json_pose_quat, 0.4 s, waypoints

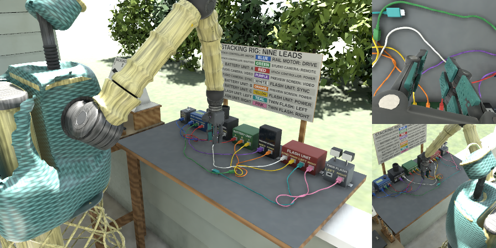R 679 -197 114, 1 0 -100, 30 95 0, 35. Base. Camera -338 -1051 739, 64 67 -38, 71 -70 -2
{"arm": {"position": [0.679, -0.197, 0.114], "rotation": [0.004, 0.152, 0.988, 0.002], "gripper": 0.035}, "base": [0.000, 0.000, 0.000]}

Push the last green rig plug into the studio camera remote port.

{"arm": {"position": [0.608, -0.335, 0.062], "rotation": [0.001, 0.209, 0.978, -0.001]}}
